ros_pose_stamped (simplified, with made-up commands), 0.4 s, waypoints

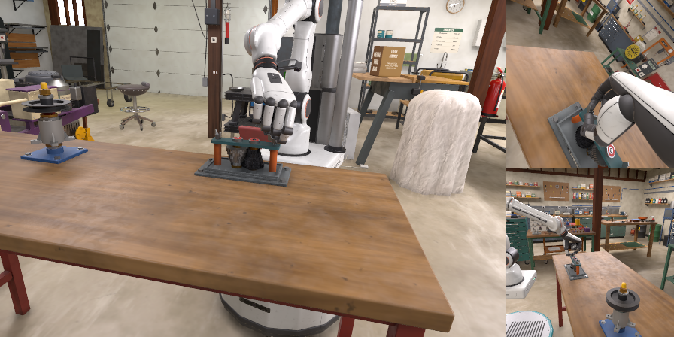R 488 110 95, 8 -4 -100, 71 70 3, 1, tips 25 50 155, 26 81 157, 9 63 92, -15 60 82, -31 59 74. Base. Camera 1264 430 334, -84 -41 -35, -46 89 5
pose: {position: {x: 0.4884, y: 0.1099, z: 0.0948}, orientation: {x: 0.385, y: 0.922, z: 0.000, w: 0.046}}
gripper: {position: 0.0011}
thumb: {thumb_x: 0.0248, thumb_y: 0.0495, thumb_z: 0.1545}
index: {index_x: 0.0261, index_y: 0.0806, index_z: 0.1567}
middle: {middle_x: 0.0091, middle_y: 0.0633, middle_z: 0.0918}
ring: {ring_x: -0.0146, ring_y: 0.0602, ring_z: 0.0817}
little: {little_x: -0.0309, little_y: 0.0586, little_z: 0.0741}
base: {forward: 0.0000, left: 0.0000, turn_left: 0.000}

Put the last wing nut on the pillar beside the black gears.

pose: {position: {x: 0.4888, y: 0.1096, z: 0.0949}, orientation: {x: 0.385, y: 0.922, z: -0.002, w: 0.042}}
gripper: {position: 0.0082}
thumb: {thumb_x: 0.0248, thumb_y: 0.0434, thumb_z: 0.1546}
index: {index_x: 0.0257, index_y: 0.0868, index_z: 0.1567}
middle: {middle_x: 0.0091, middle_y: 0.0633, middle_z: 0.0930}
ring: {ring_x: -0.0137, ring_y: 0.0599, ring_z: 0.0833}
little: {little_x: -0.0313, little_y: 0.0587, little_z: 0.0746}
base: {forward: 0.0001, left: 0.0004, turn_left: 0.000}
